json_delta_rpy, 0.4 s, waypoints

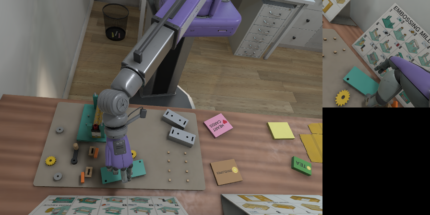R 643 -397 73, 1 0 -100, 100 4 1, 68, tips 15 6 122, 24 90 123, 6 89 123, -9 32 78, -19 32 70. Base. Camera 885 -457 766, -52 28 -81, 23 96 18

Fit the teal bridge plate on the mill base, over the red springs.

{"arm": {"position": {"x": -0.7, "y": -0.8, "z": -30.4}, "rotation": {"roll": -0.1, "pitch": -0.3, "yaw": -0.1}, "thumb": {"thumb_x": 0.1, "thumb_y": -0.5, "thumb_z": 0.0}, "index": {"index_x": 0.0, "index_y": -0.5, "index_z": 0.1}, "middle": {"middle_x": 0.0, "middle_y": 0.3, "middle_z": 0.0}, "ring": {"ring_x": -0.1, "ring_y": -0.6, "ring_z": -1.0}, "little": {"little_x": 0.3, "little_y": 0.2, "little_z": 0.5}}, "base": {"forward": 0.2, "left": -0.1, "turn_left": 0.0}}
